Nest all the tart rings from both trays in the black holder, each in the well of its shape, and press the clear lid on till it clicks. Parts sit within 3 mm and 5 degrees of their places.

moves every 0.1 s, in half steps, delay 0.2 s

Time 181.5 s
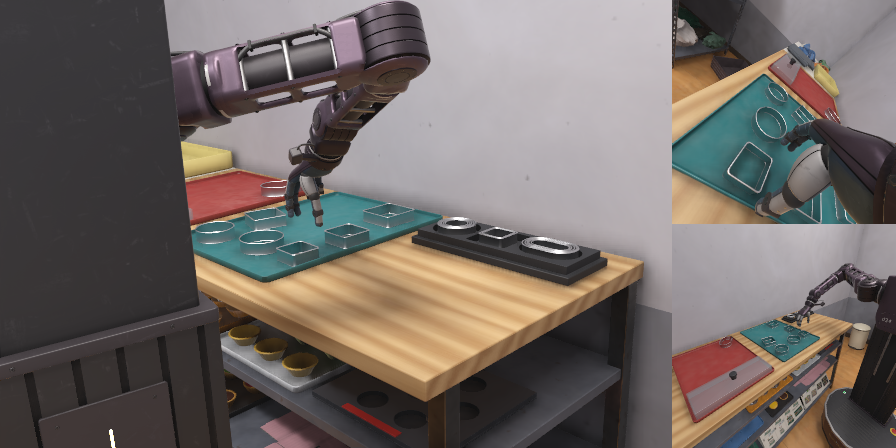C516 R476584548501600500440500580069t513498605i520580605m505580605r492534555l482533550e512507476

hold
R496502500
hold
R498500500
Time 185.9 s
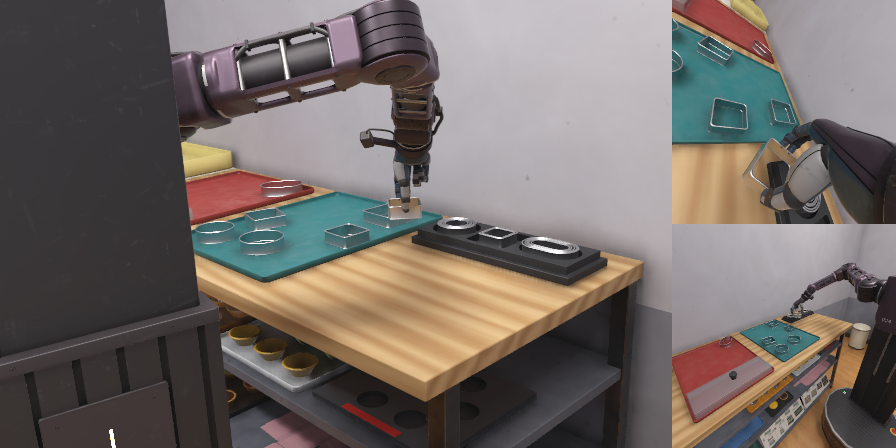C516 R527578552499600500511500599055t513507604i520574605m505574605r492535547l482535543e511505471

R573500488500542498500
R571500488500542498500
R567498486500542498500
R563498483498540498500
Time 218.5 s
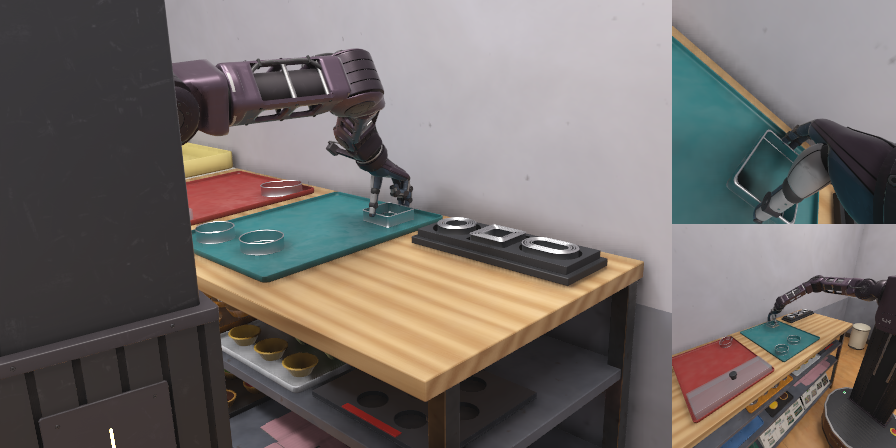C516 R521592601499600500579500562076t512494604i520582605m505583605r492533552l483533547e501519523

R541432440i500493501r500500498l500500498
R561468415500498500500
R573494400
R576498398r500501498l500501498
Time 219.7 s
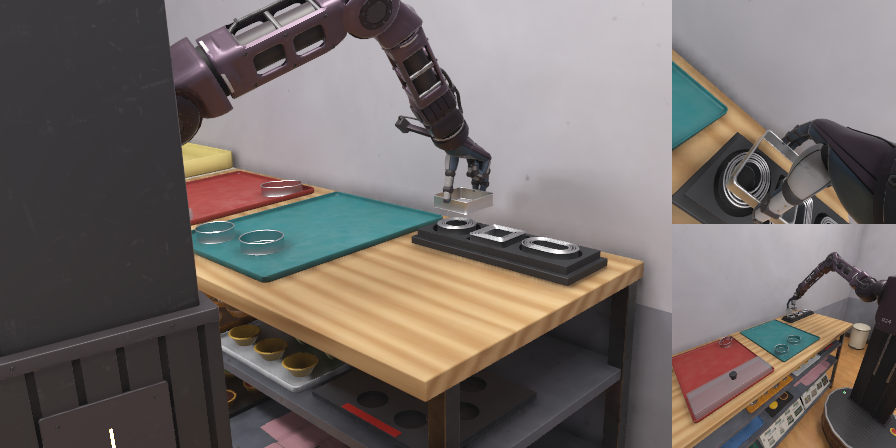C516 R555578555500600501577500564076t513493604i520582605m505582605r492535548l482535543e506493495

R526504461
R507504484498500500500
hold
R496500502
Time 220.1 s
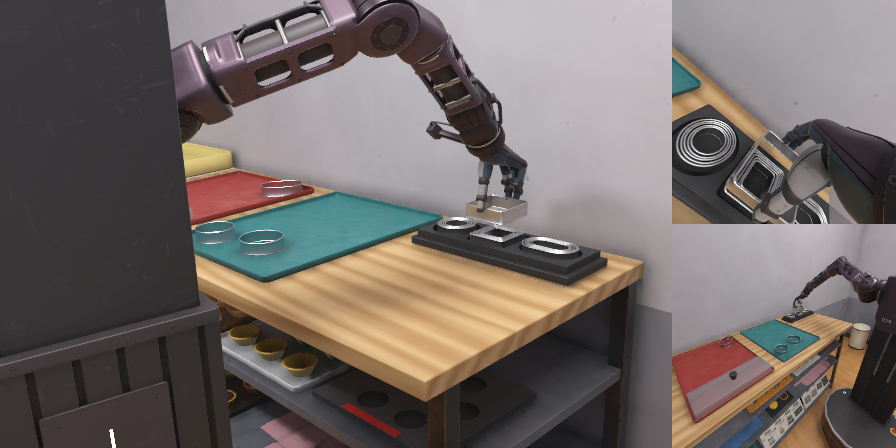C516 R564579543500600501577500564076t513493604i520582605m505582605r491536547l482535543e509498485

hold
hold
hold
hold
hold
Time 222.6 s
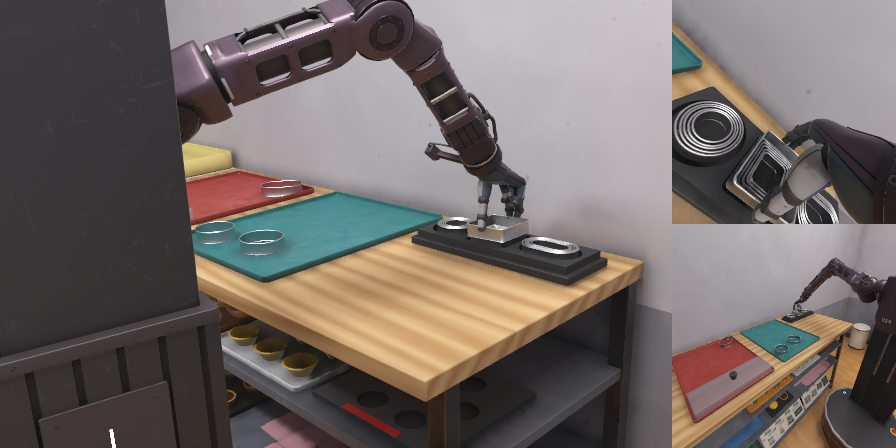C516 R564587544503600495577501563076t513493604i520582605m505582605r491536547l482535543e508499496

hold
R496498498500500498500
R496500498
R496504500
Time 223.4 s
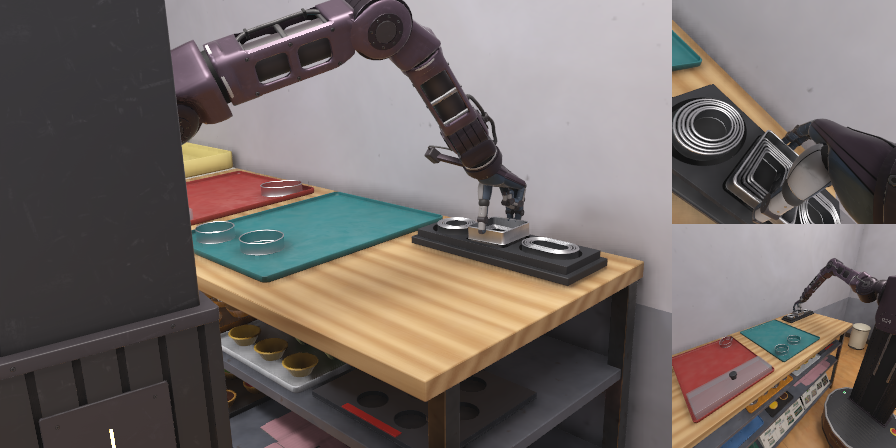C516 R564588544504600495577500563076t513493604i520582605m505582605r491536547l482535543e508499498

R496508500
R496508498
R496504500
hold
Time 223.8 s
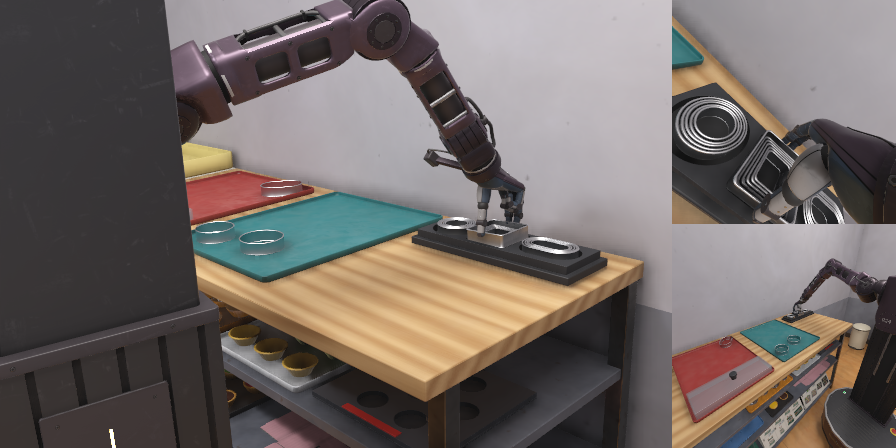C516 R564590544504600495577500563076t512493604i520582605m505582605r491536547l482535543e508499500

hold
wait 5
R498500498506498502500
R498506496510498505500
R496508494510500507500
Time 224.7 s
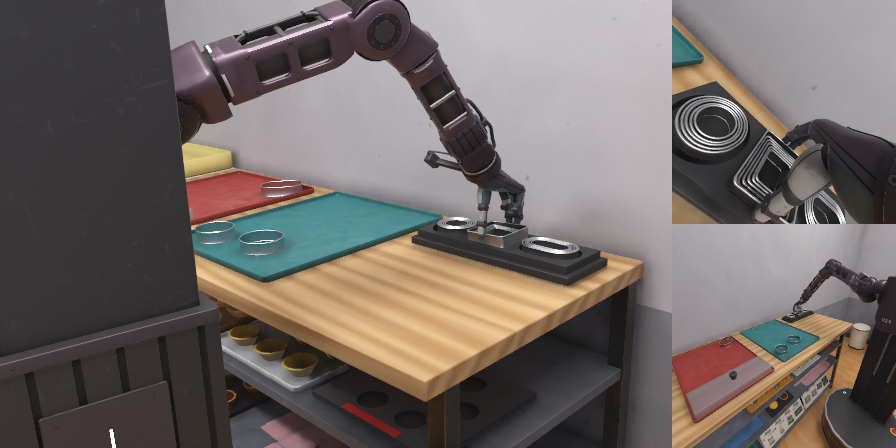C516 R564590544503600496577500564076t512493604i520582605m505582605r491536547l482535543e508500499

R496508496
hold
R496500502
hold
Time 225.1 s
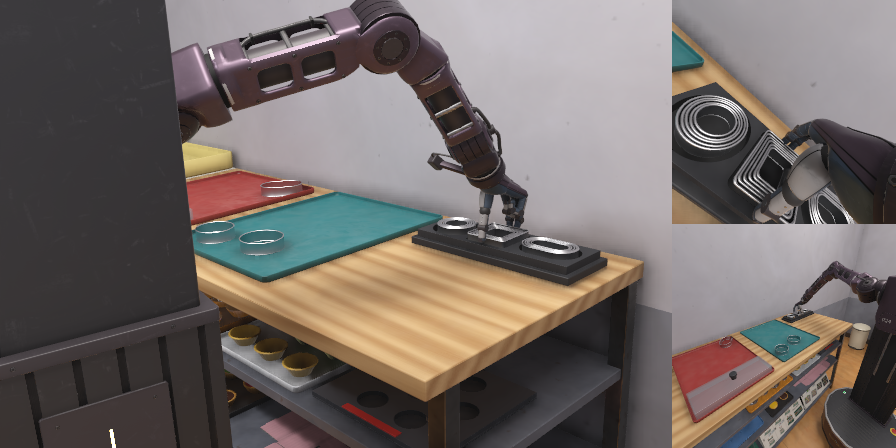C516 R564592543500600500577500564076t512493604i520581605m505582605r491536547l482535543e510503493

hold
R496500500t500506502i500496501m500497501
Rt500499500i500499500m500499500
Rt500498500i500502500m500502500
R494494500t500497499i500504500m500505500
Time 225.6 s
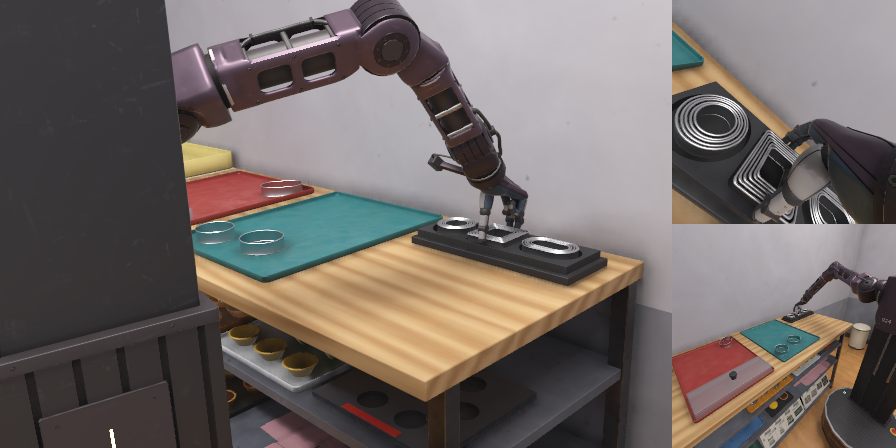C516 R564592543500600500577500564077t512493604i520582605m505582606r491536547l482535543e510504493

R492474502i500506499m500508499r500500501l500500501
R486450507500496498500i500505499m500506499r501497503l500499503
R461440522500488500500i500504499m500503500r500499505
R434448541500480500500i500502500r500499503l501498505
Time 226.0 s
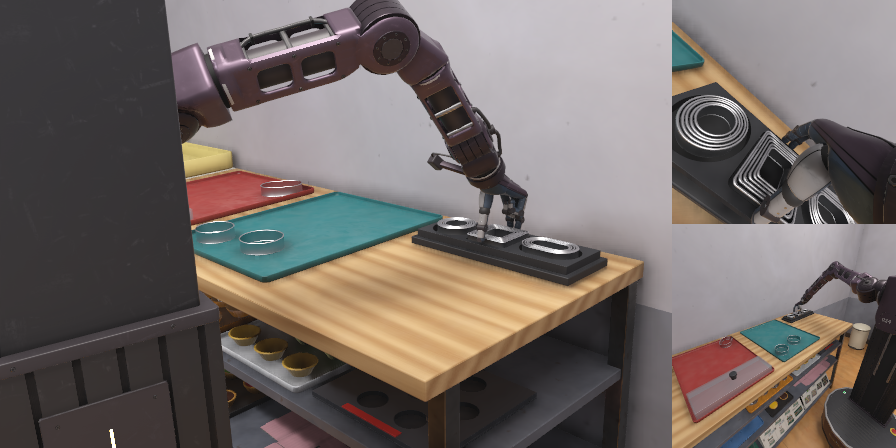C516 R563588544501600500577499564081t512489603i520587604m505589605r491535548l481535544e509500492

R409468555500472500500r500500502e481456521
R397488563498468500500r500500502l501499503e487474519
R389500562500468500500
R389502558502468500500r500500502l500500501
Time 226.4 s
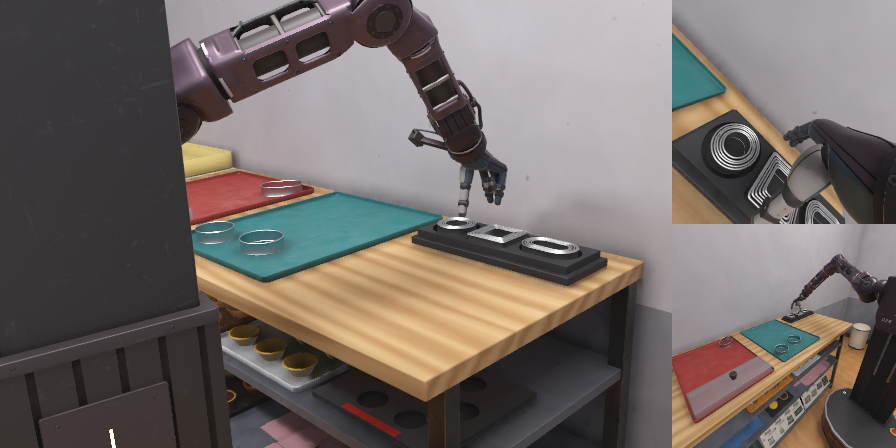C516 R549580553501600499565500576081t512489603i520590604m505590605r492534552l482533549e506492494

R387500554502468502500r500500502
R387500552500466502500
R385500550498466500500r500500502
R387500548500468500500
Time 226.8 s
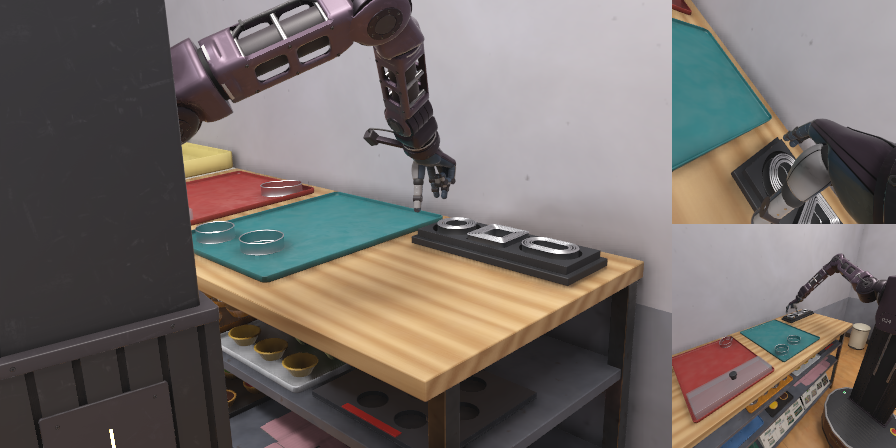C516 R530580563501600500550499587081t512489603i520589604m505590605r492534554l482533550e507494492

R385500544500468500500
R386500542500468502500
R382500538500468500500
R384500536500470500500
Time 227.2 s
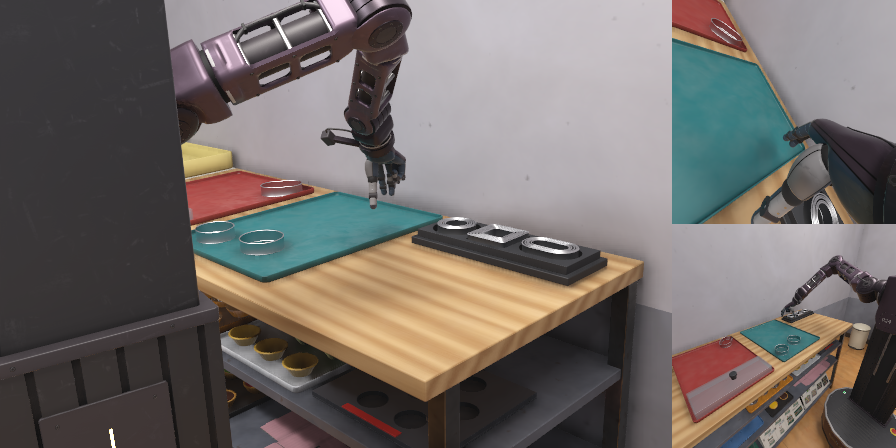C516 R506581573501600500527500596081t512489603i520589604m505590605r492534556l482533550e507497497

R382500534500470500500
R382500532500468502500
R380500528500468502500
R380500526500470502500
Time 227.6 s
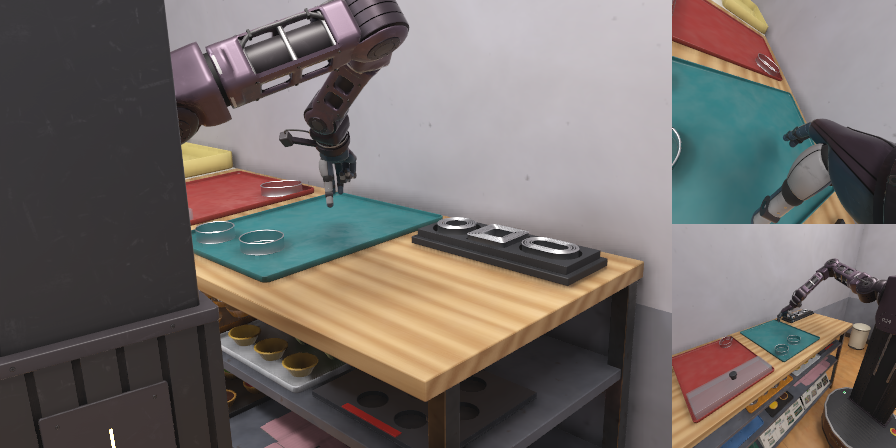C516 R486581579501600500510500600081t512489603i520589604m505590605r492534556l482533550e507502504

R381500524500470500500
R379500522502470500500
R381500518502470500500
R379500516500472500500
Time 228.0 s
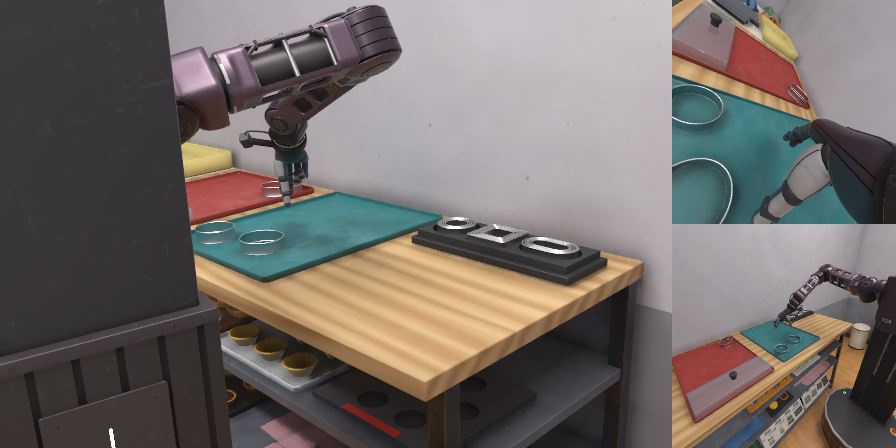C516 R464581584501600500489500599081t512489603i520589604m505590605r492534556l482533550e505510514

R381502516500472500500
R387508514500474502500
R415524510500480502500
R446534503500488500500
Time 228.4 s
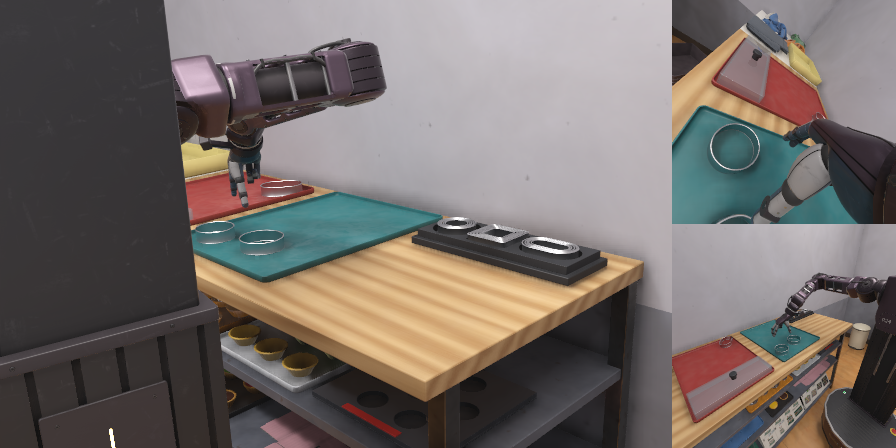C516 R438582588501600500468500595081t512489603i520589604m505590605r492534556l482533550e499524526

R476530499
R492514500
hold
hold
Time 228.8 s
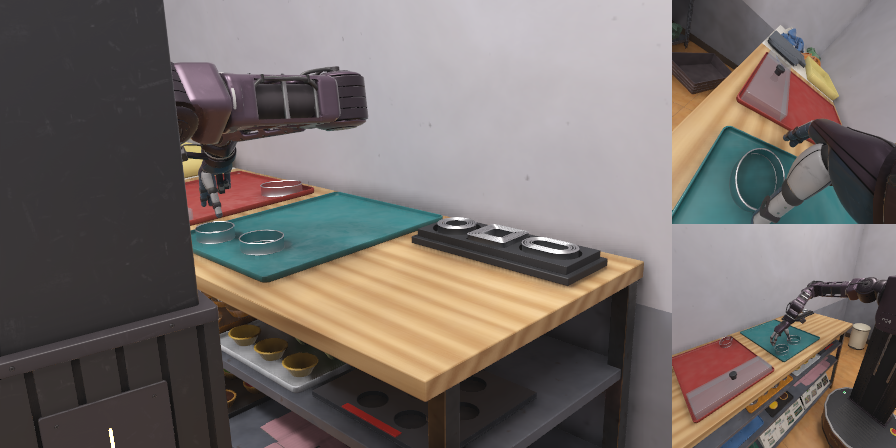C516 R431587588501600500463500593081t512489603i520589604m505590605r492534556l482533550e495530530

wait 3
R502498498
hold
hold
R498500498
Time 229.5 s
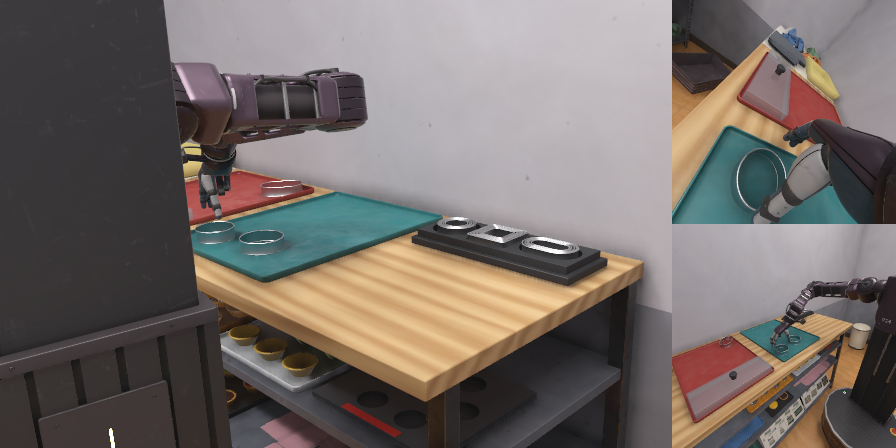C516 R432587588501600500463500593081t512489603i520589604m505590605r492534556l482533550e496530530

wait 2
R498520498500498502500
R498540498
R498548498
R498538498
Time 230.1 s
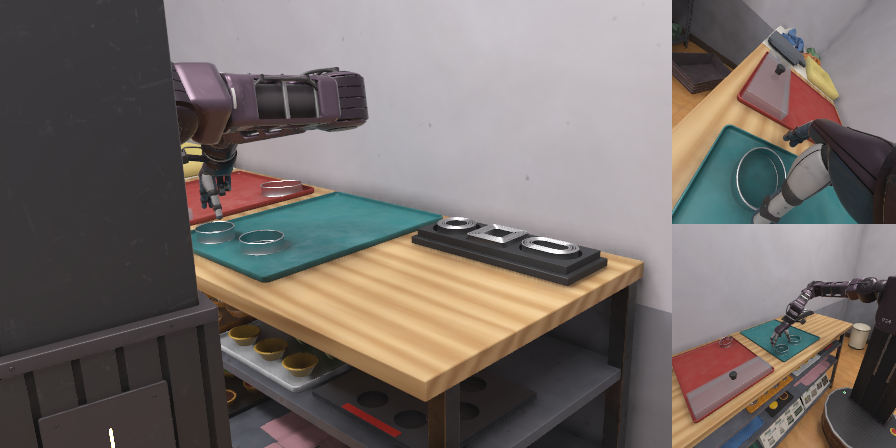C516 R431589588500600500462500593081t512489603i520589604m505590605r492534556l482533550e495531530

R498520498
hold
hold
Rt500505501i500495501m500495500
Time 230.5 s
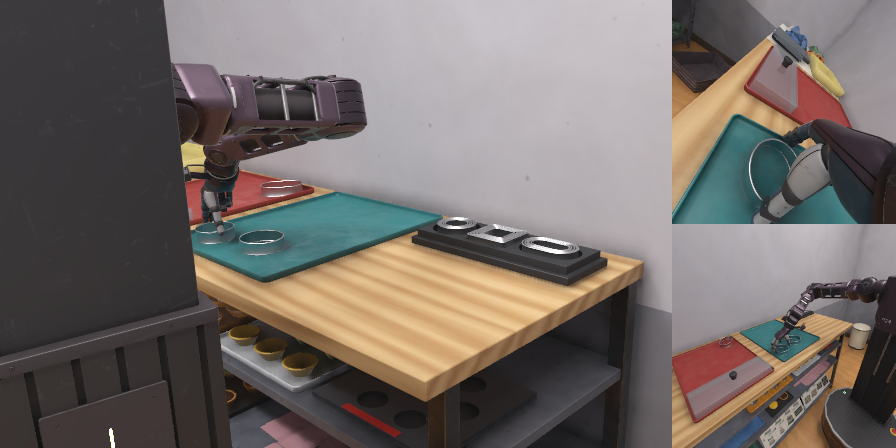C516 R431595588500600500462500593081t512489603i520589604m505590605r492534556l482533550e495532530

hold
Ri500494501m500495500
Rt500506501i500495500m500495500
Rm500495500
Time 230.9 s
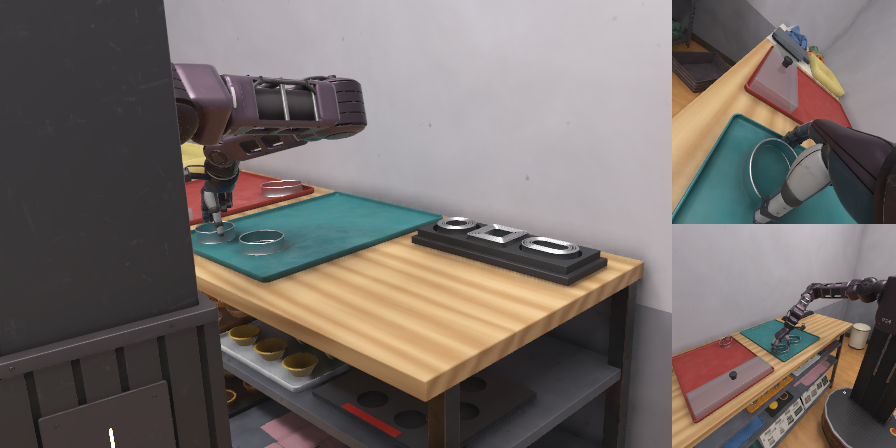C516 R431595588500600500462500593078t512494604i520583605m505585605r492534556l482533550e495532530

Rt500505501i500499500m500499500
Rt501510502i500497501m500498500r500500498l500500499
Rt501514502i499495501m500496500l501500498
R498496500i499493502r500500497
R500474500i499492501m500493500l501501498
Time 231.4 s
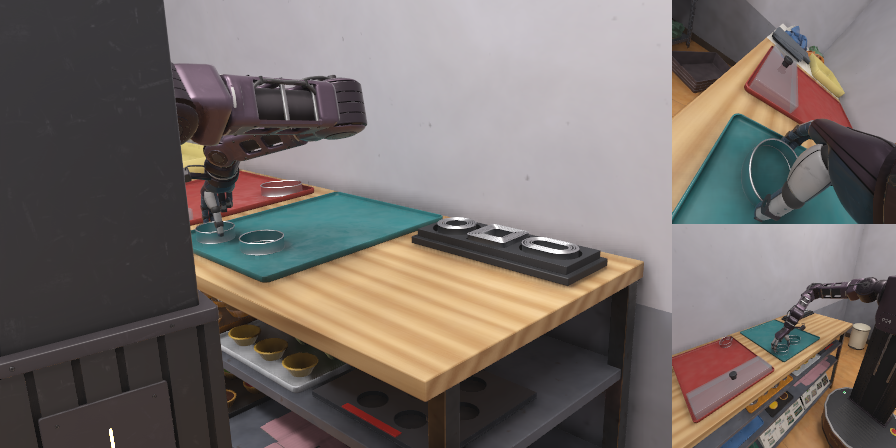C516 R431595588500600500462500593075t513496605i520583605m505583605r492534555l482533549e495532530

R502448498t500512501r500500498l501500498
R518420493500506500500r500500498
R541412488500512500500r500500498l500500498
R575434480500518500500
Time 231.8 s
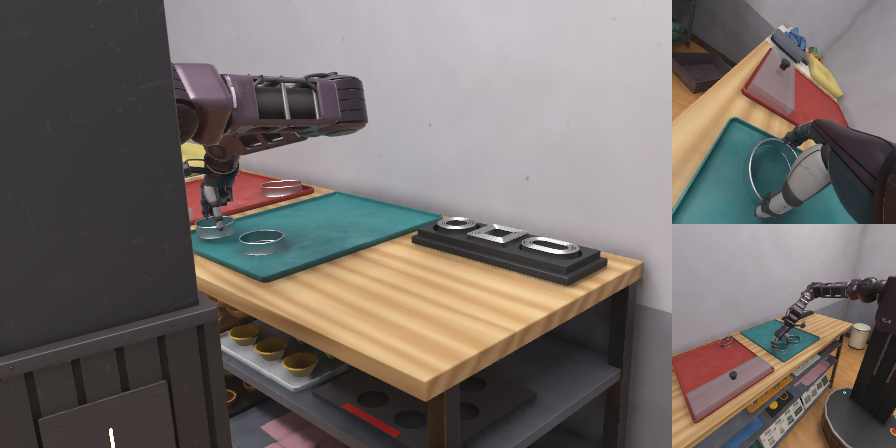C516 R432589588500600500462500593074t513496605i520582605m505583605r492534552l483533547e496528529

R599466475500524500500r500500498l500500498
R616490472500528500500e538424426
R618498470500530500500
R618500470500530500500r500501498l500501499
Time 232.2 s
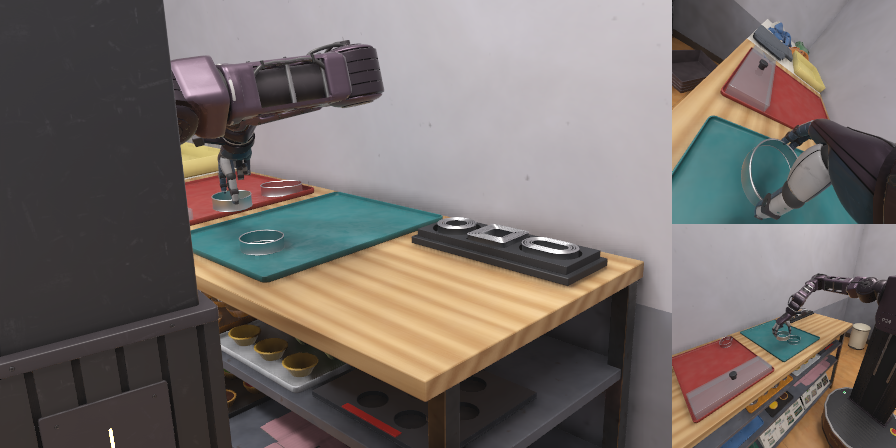C516 R447578584500600500475500597074t512496605i520582605m505583605r492533550l482533545e504513517

R620500470498530498500
R618498472498530498500
R618498472500528500500
R618500472500528500500
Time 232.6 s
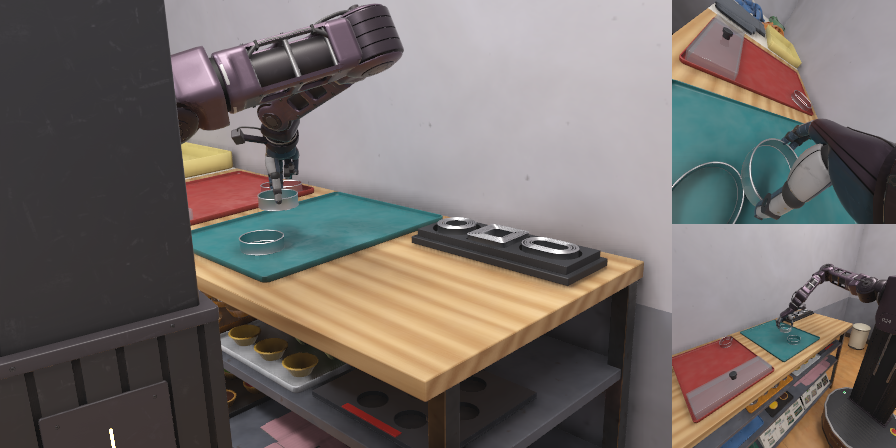C516 R471578579500600500495500600074t512496605i520582605m505583605r492534548l482534544e507502505

R618500470500530498500
R618500472500530498500
R618498472500530498500t499513501r499501499l500501499
R620498472500530500500
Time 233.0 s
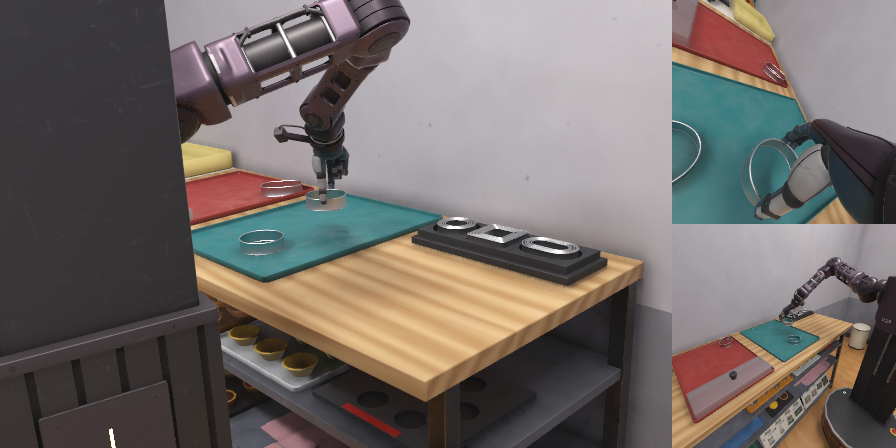C516 R494578573500600500515500599074t512496605i520582605m505583605r492534548l482534544e507496496

R618500472498530500500
R618500472498530500500e494484504
R616500472500528498500e493488514
R616498472500528498500e502506504
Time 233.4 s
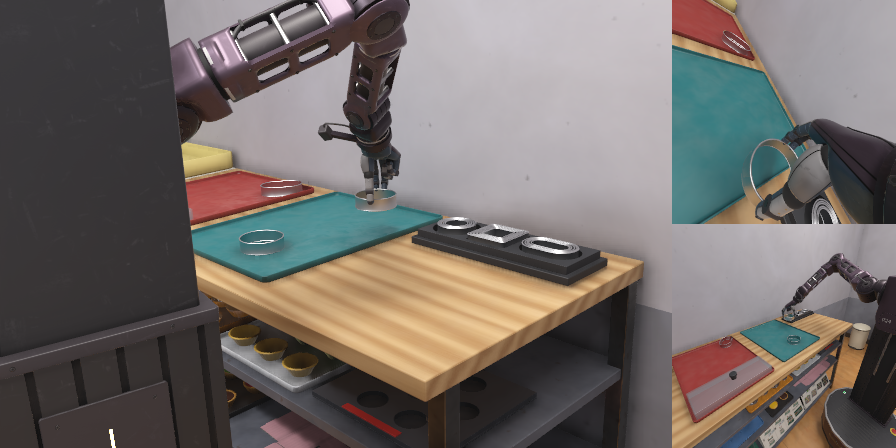C516 R518578568499600500534500594074t511496604i520582605m505583605r491535547l482535543e506491494

R616498472500528498500e512528493
R599500477500526498500t501513502r500501500e519542481
R579502480500522500500e519544485
R545504488
